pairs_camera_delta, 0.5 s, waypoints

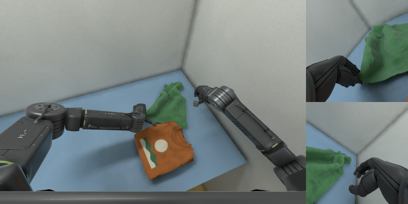R 220 -16 669, -1 46 89, -5 -89 46, 28, tips 12 19 104, 18 59 105, 4 60 106, -10 60 102, -23 61 91. L -54 65 760, 1 40 92, -3 91 -40, 0, tips 10 -35 105, 21 -38 104, 2 -43 106, -11 -38 103, -23 -39 92. Base. Head 0 55. Camera 1499, 0 -58 -82

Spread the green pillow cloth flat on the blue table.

R: position x=+0 y=+0 z=+0 rotation rx=+0.1 ry=+0.0 rz=+0.0 thumb thumb_x=+0 thumb_y=+0 thumb_z=+0 index index_x=+0 index_y=+0 index_z=+0 ring ring_x=+0 ring_y=+0 ring_z=+0 little little_x=+0 little_y=+0 little_z=+0 | L: position x=-48 y=+15 z=-12 rotation rx=+3.1 ry=+1.2 rz=+1.7 thumb thumb_x=+4 thumb_y=-19 thumb_z=-7 index index_x=-5 index_y=+7 index_z=-4 middle middle_x=+1 middle_y=+6 middle_z=-3 ring ring_x=+0 ring_y=+0 ring_z=+0 little little_x=+0 little_y=+0 little_z=+0 | base forward=+0 left=+0 turn_left=+0.0
